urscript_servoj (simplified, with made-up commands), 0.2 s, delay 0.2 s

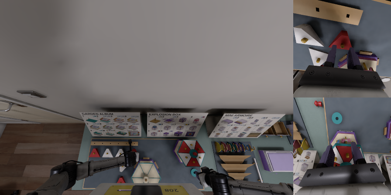R joints -2 74 -91 130 -4 -55 78, 22 -337 214, 0 0 -100, -25 97 0, 48. L joints 1 29 -82 98 6 -69 -101, 104 102 71, 0 0 -100, -2 -100 0, 32. Torso joints 702. Base. Head 0 69. Camera 216 0 995, 36 0 -93, 0 -100 0
right: servoj([-0.0419, 1.2971, -1.5820, 2.2605, -0.0628, -0.9626, 1.3536])
right: rq_move(126)
left: servoj([0.0257, 0.5117, -1.4246, 1.7110, 0.1037, -1.2117, -1.7581])
left: rq_move(169)
set_torso([0.702])
set_base([0.000, 0.000, 0.0000])
set_head([0.0014, 1.1983])

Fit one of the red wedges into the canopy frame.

left: servoj([0.0131, 0.4862, -1.4282, 1.6277, 0.0873, -1.1522, -1.7425])
set_base([0.000, 0.000, 0.0001])
